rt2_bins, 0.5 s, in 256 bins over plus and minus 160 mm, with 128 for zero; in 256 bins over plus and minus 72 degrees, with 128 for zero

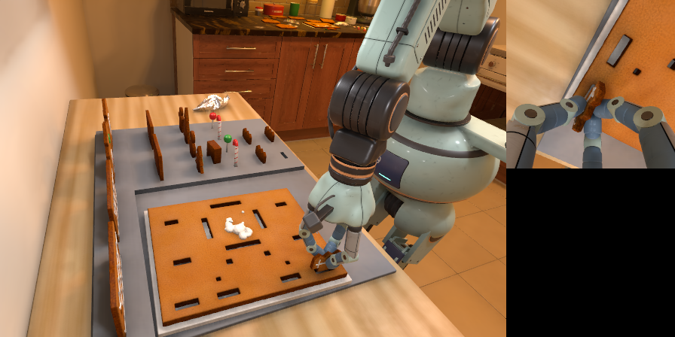R 428 249 62, 2 8 -100, -3 -100 -8, 6, tips 0 -13 147, 8 7 145, -7 7 145. Base. Camera 706 514 447, -36 -75 -55, -92 37 10

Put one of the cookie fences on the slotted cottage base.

0 128 128 121 128 128 128 255 128 128 128 128 128 128 128 128 128 128 128 128
